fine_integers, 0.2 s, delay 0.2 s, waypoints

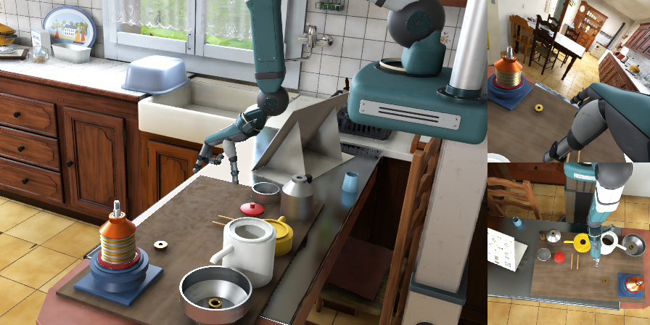R 459 113 219, 2 23 -97, 100 -8 0, 71, tips 15 -12 123, 15 104 124, 6 44 74. Camera -49 1162 750, 35 -85 -39, -91 -40 6
45887,11303,21855,-21882,-20141,-2519,7077,1507,-1194,12283,1491,10380,12432,571,4386,7388

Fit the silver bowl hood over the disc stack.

41565,2460,19600,-23401,-19537,-1566,7036,1512,-1201,12281,1472,10547,12456,569,4387,7399
